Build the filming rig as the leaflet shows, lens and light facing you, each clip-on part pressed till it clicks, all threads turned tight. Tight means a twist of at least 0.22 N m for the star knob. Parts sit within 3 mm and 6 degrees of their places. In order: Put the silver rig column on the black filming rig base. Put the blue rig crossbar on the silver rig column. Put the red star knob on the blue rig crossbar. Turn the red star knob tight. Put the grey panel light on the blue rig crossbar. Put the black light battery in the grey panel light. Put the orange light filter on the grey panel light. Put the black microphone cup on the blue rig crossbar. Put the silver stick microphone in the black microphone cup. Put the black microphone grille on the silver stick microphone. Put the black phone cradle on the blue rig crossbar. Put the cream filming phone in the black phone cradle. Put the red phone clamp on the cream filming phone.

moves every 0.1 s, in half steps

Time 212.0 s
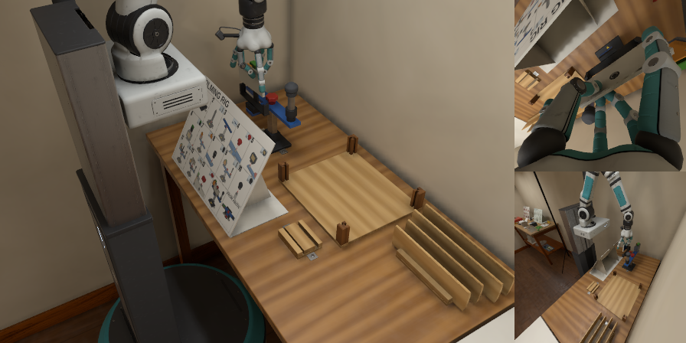C540 R493680580500600499587500549004t500491646i589471646m506509645r494509645l411471645e455532540

R500500496
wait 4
R500498496
hold
R500498496
hold
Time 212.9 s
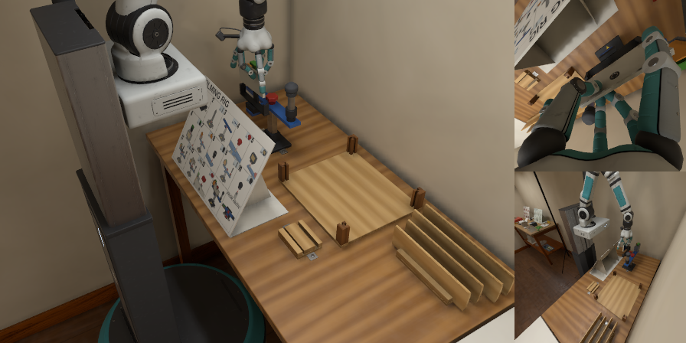C540 R494680579500600500587500549004t500491646i589471646m506509645r494509645l411471645e456532540

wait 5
Rt500527479m487477481r513477481
R500498496502500500500
R502502494506500502500
R502506494510500504500
R504510494510500506500
R504510494510500506500
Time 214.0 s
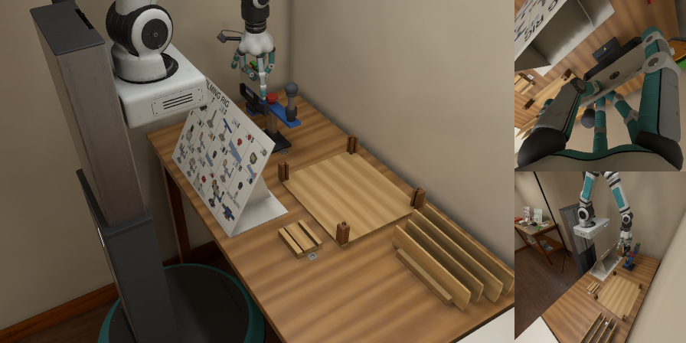C540 R494682579497600505587500549004t500491646i589471646m506509645r494509645l411471645e458532540

R502508494512500504500
R502506494512500504500
R504506494508500502500
R504506496
R500506498
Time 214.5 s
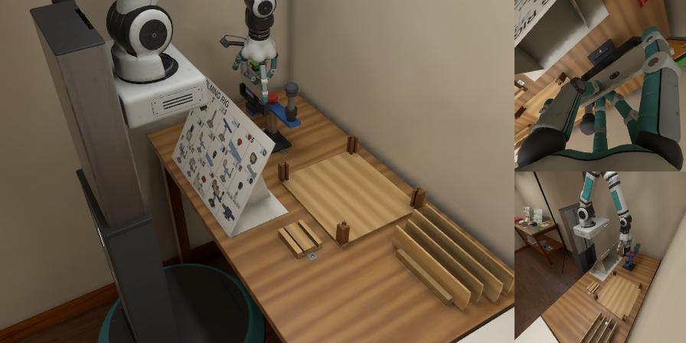C540 R495685579495599513587498549004t500491646i589471646m506509645r494509645l411471645e461533539

R498504496500500502500
R500502494498500502500
R502502492498500498500
R500502494498500492500
R498502496498502488500
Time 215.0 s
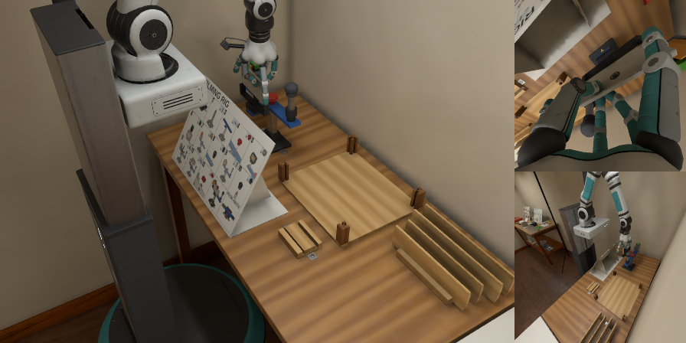C540 R495686578497599511587498549004t500491646i589471646m506509645r494509645l411471645e461534541

R496502498496500488500
R494502502492500488500
R496502504492500492500
R498502502494500496500
R500502500494502502500
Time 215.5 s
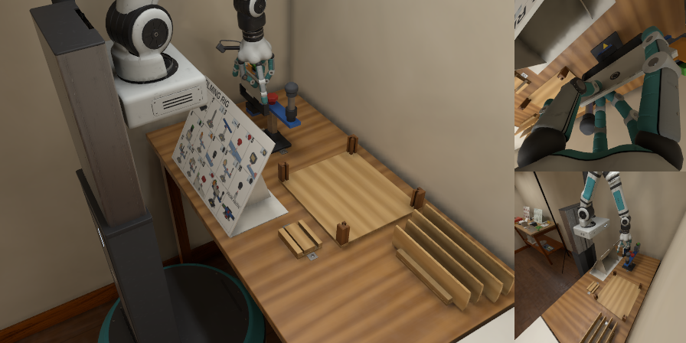C540 R495688579505600505587494549004t500491646i589471646m506509645r494509645l411471645e459534543

R500502500492500506500
R500504500494500506500
R500508498
R500510498
R500510496
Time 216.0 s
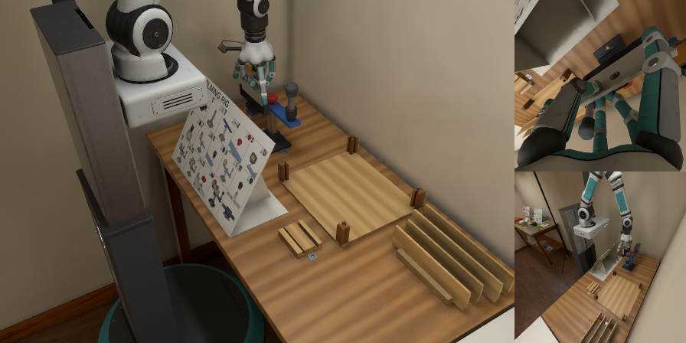C540 R495690580501600501587499549004t500491646i589471646m506509645r494509645l411471645e462536546

R500508498
R500508498
R500508496
R500510496498500502500r512477482
R500510498
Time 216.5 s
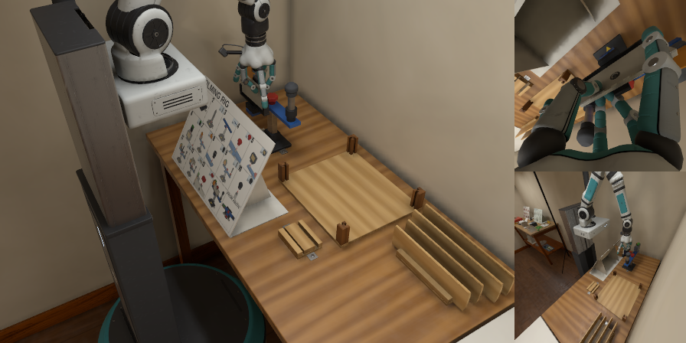C540 R495693579500600500587499549004t500491646i589471646m506509645r494509645l411471645e464538548

R500508498
R500504496
hold
hold
R498502498t500517489m492485490r507485490
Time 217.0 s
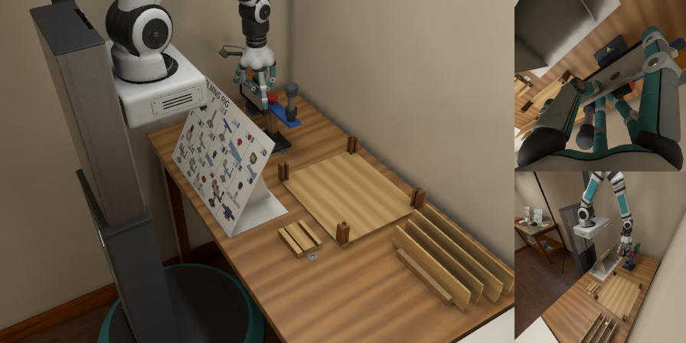C540 R495694580500600500587500549004t500491646i589471646m506509645r494509645l411471645e465539549

R498500498t500503498m499497498r501497498
R500498496t500499500m500501500r500501500
R500498496m500501500
Rt500500499m500500499r500500499
Rt500500499m500500499r499500499
Rt500497499m502503499r498502499
Rt500497499m502502500r499502500
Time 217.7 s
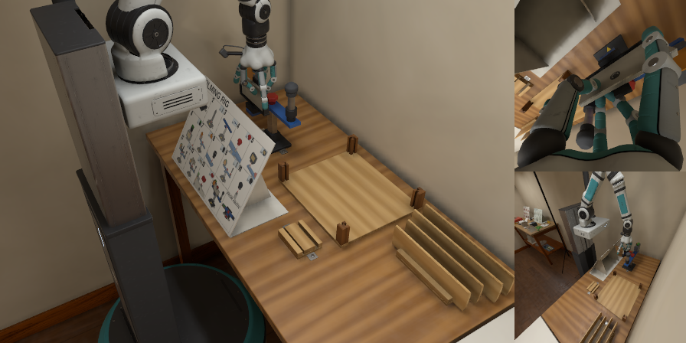C540 R495694579500600500587500549012t500487646i589471646m508512645r492512645l411471645e465539549

Rm501501500
Rt500497501i509497495m501501501r499501501l491497495
R498492498i513496492m501501501l487496492
R496462502t500498501i513496492r498501501l483494490
R490430508i513496491m501501501l486495491
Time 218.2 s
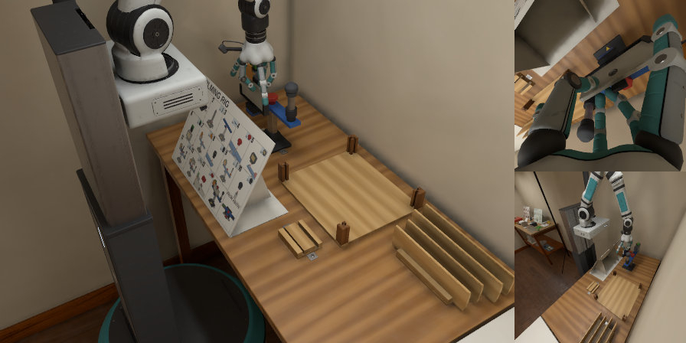C540 R495688580500600500587500549017t500483646i602467638m509513646r490513646l395466636e462537547

R481422521i511496491l491497493
R471434531t500499500i508497493l495498495
R481462523i505498495l496499496
R494488508l496499496
R502498498500500502500l494498494
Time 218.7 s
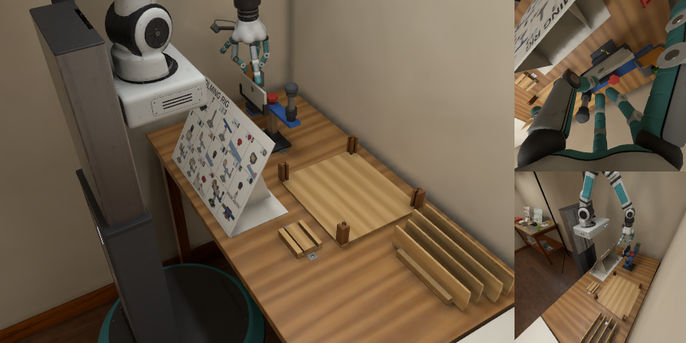C540 R490677586500600500587500549018t500482646i612464630m510514647r490514646l391465633e452531540

Rl496499496
hold
Rm501501500r500501500l498499498
Rt500490504i497501503m507509504r494509504l501500501
Rt500466508i488504510m520527507r480528507l509503507
Rt500444504i479507515m534546504r466546504l517506511
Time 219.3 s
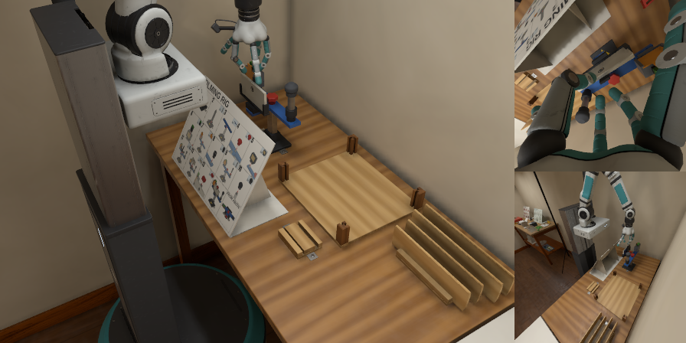C540 R490677585500600500587500549043t500470651i609465632m517524651r483523651l393465635e453531540

Rt500444497i477507514m535548496r465549496l521507511
Rt500460493m525534493r475534493
Rt500479494i491503504
Rt500492497m505507497l502501501
Rl501500501
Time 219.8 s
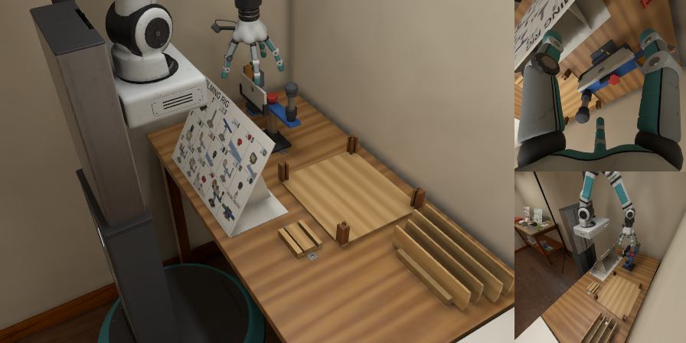C540 R490677585500600500587500549158t500409647i586472646m552572647r448572647l414472646e453531540

R498498502502498498500t500503499i498501500m500500499r500500499l504501500
R489492520508492494500t500506500i495502500m497496500r503497500l507502501
R479486539516484488500t500509500i492503500m495493500r505494500l509503500
R471484553524478483500t500510500i491503500m494492500r506492500l509503500
R468484561527476479500t500510500i491503500m494492500r506491500l510503500
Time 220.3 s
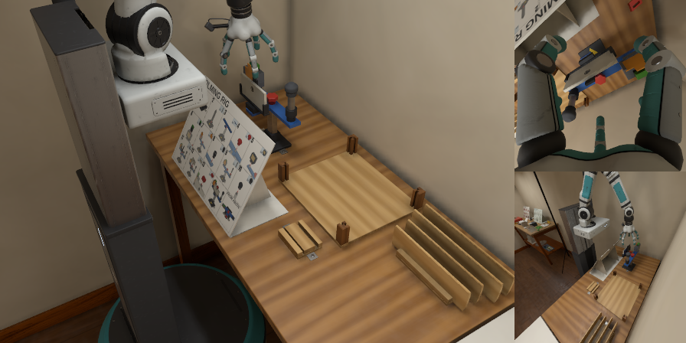C540 R487675594508599511581487557146t500419647i577475647m547565647r453566647l424475647e448530539

R468488563529476479500t500507500i490503500m494492500r506492500l510503500
R466492565530476481500t500506500i490503500m494492500r506492500l510503500
R462500565530476483500t500505500i489503500m494492500r506491500l511503500
R456512569530474483500t500506500i489503500m494492500r506491500l511504500
R448528571526474485500t500507500i489504500m494492500r506491500l511504500
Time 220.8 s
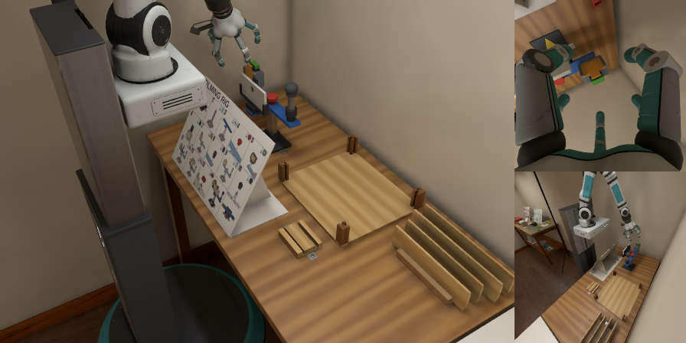C540 R477674613519590540561458567118t500430647i561480647m538553647r462553647l440480647e444530542

R440544572520474489500t500508500i489504500m494491500r506491500l511504500
R444566558512474494500t500508500i489504500m494491500r507491500l511504500
R451584541504478496500t500509500i489503500m494491500r507491500l511503500
R463596523494482498500t500509500i489503500m493491500r507491500l511503500
R470602509488486500500t500509500i489504500m493491500r507491500l511503500
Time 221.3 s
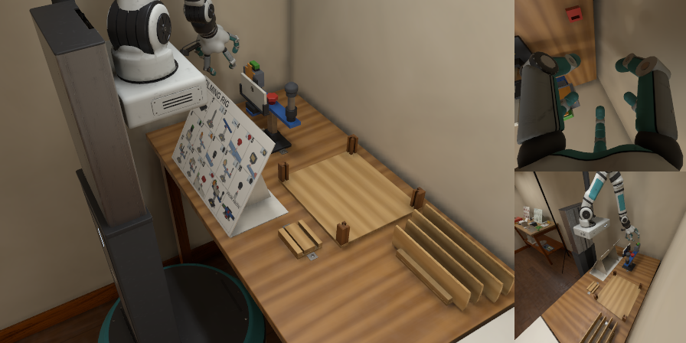C540 R463693628515586549543450575088t500443647i545485647m529540647r471539647l456486647e446543567

R476606499486488502500t500509500i489504500m493490500r507490500l511504500
R478606493482488502500t500510500i495502500m495494500r504495500l505502500
R478604491480488503500t500511500i495502500m496495500r503495500l504502500
R478600493478488503500t500511500m497496500r502497500
R480586493478490503500t500501499i497501499m498497499r502497499l503501499
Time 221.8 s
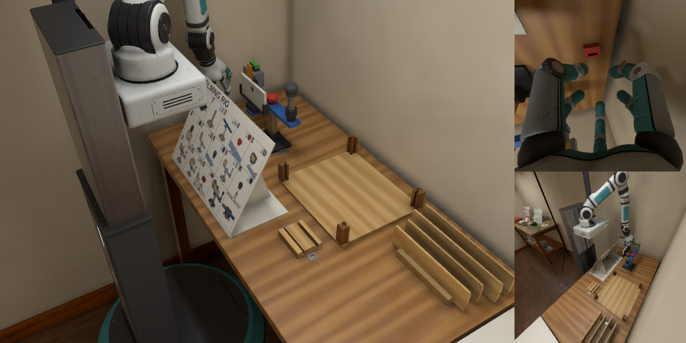C540 R457723627508593535535465587061t500459647i535489647m522530647r478530647l466489647e448564587

R484564494482492502500t500508497i487504495m492488495r508489495l512504495
R490532494t500502500i499500500m500499500r501499500l501500500
R496508496498498502500t500503501m501502501l497499501
Rt500499501i502499501m501502501r499502501l498499501
Rt500502501i503499501m501502501r498502501l497499501
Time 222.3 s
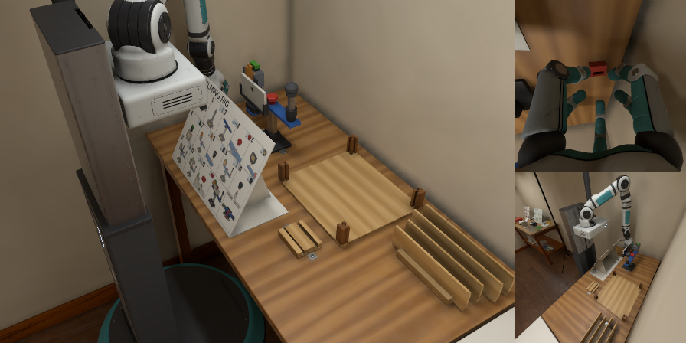C540 R455732626505596527532473591053t500463647i532490646m520527646r481527646l468490646e448572592

Rt500502500m501501500
Rr499502500
hold
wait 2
R502522506484500502500
R504546514470500505500
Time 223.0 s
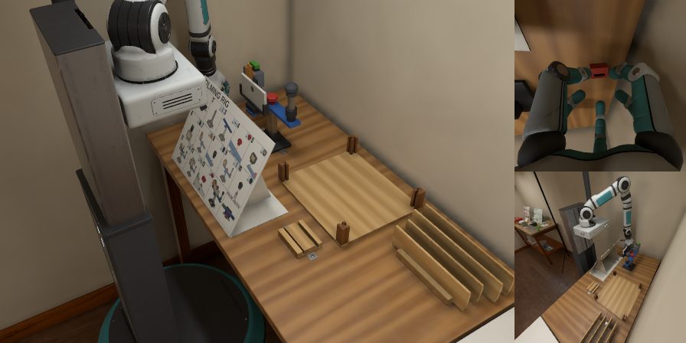C540 R455736627504598519532480593054t500465647i533489647m520528647r480528646l467489647e448573592

R504556518464500507500
R504552516466500507500
R504546508480500505500
R502536502494500502500
R500520496
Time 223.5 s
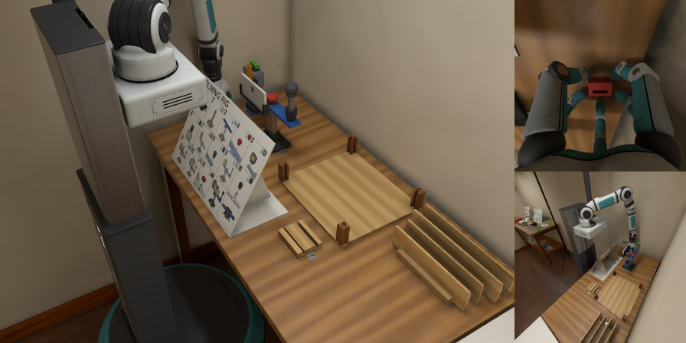C540 R456748630500600500533500595054t500465647i533489647m520528647r480529646l467489647e449588598

hold
hold
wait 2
Rt500502500i498501500m499499500r500499500l502500500
R500500498t500505500i495502500m497496500r502496500l505501500
R500502498t500508500i491503500m495493500r505493500l508503500
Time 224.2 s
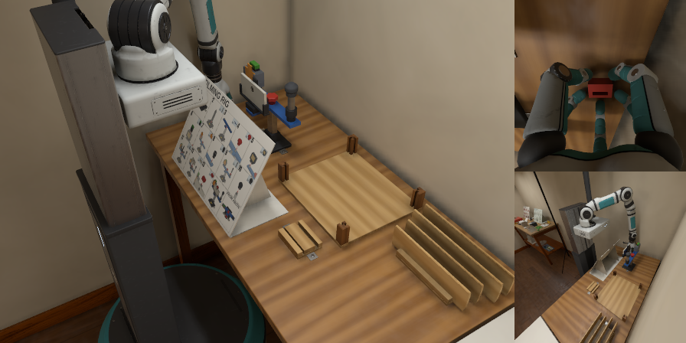C540 R456749630500600500533500595048t500468647i531490647m519526647r481527646l470490647e449589598

R500502498t500510500i490503500m494491500r506491500l510503500
Rt500511500i489503500m493491500r507491500l511504500
Rt500511500i489504500m495493500r507491500l509503500
Rt500504498i494502497m496494497r502497498l507502497
Rt500509494i486505491m490484490r506491493l517504490
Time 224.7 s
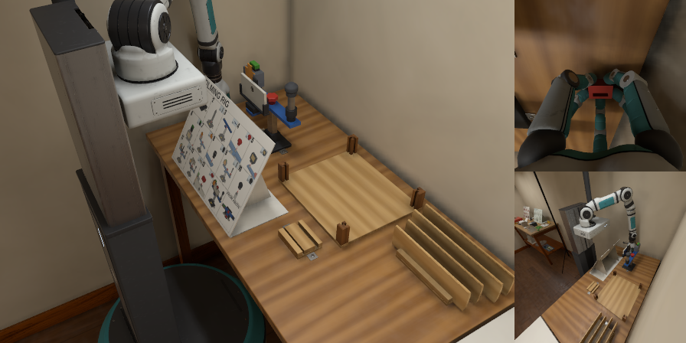C540 R456749630500600500533500595032t500477648i522493648m515522648r488517646l475493648e449590599

Rt500516489i477508484m484476482r512484486l527507483
Rt500518489i476509483m483475481r513482486l529508481
Ri477509485m483476482r512484487
Rt500511494i485507491m487482489r508489493l522507488
Rt500510495i486507492m488483490r508490494l520506490
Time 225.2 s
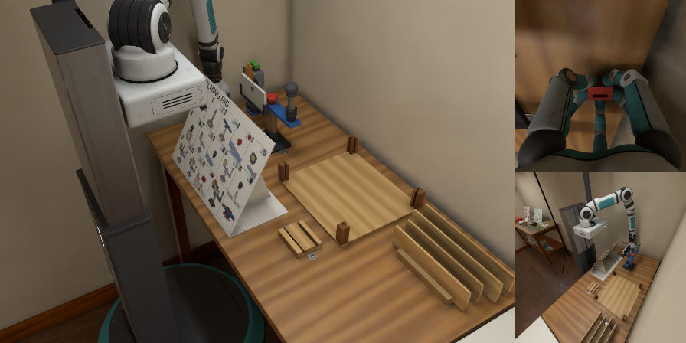C540 R456749630500600500533500595029t500478646i520492646m515521647r488516645l476493647e449590599

R498496498m487482489l521506489
R498482498506500498500m487482488r508490493l521506488
R500464496514500496500
R502454494524500495500
R506450492532500493500i486508492
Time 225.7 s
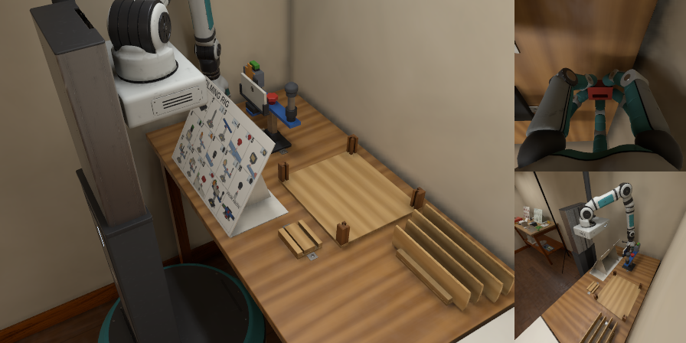C540 R456742630503599513533486594029t500478646i520493646m515521647r488516645l476493647e449583596

R516438492536500491500
R524424491536502489500
R532410489532502489500
R534402489524500491500t500512493i484509490m486479486r509488492l524507486
R532396491518498492500t500514492i482510488m484477484r510486490l526508484
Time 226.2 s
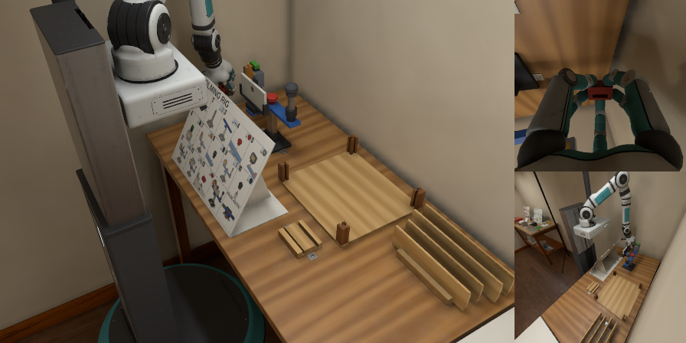C540 R464719629511591540530458586029t500478645i520493646m514521647r488516645l476493647e451564586

R528394491514498490500t500516491i479511486m483475482r512484488l529509482
R524394485512496490500
R523396479510494490500i480511487r512484489
R533404463504498490500m483476482
R543416449496502492500
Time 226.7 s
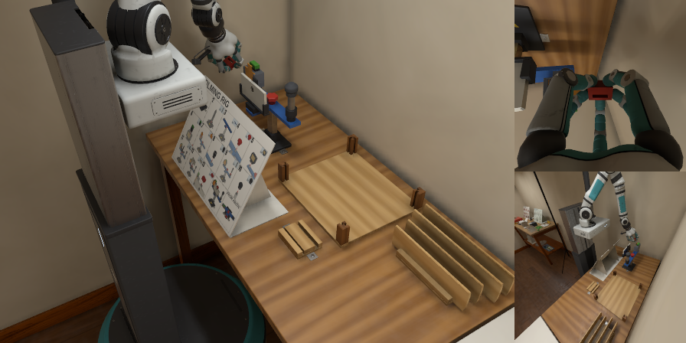C540 R472691623518586548524449583029t500479645i520493646m514521647r488516645l476493647e450542565

R548430435490506496500
R550444423484510500500
R550456415476512507500
R550466411470514511500
R546476413468514515500
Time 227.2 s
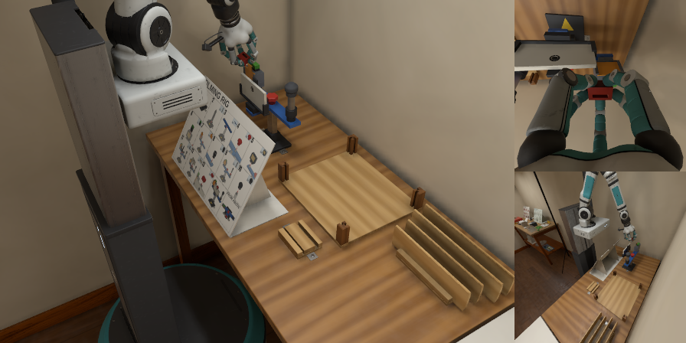C540 R485679601518594528534467588029t500479645i520493646m514521647r488516645l476493647e448531543

R542484419468514519500
R534494433467510521500
R525506449469506521500t499515492i481512487r511485490
R515520472474502517500
R506530488484500512500
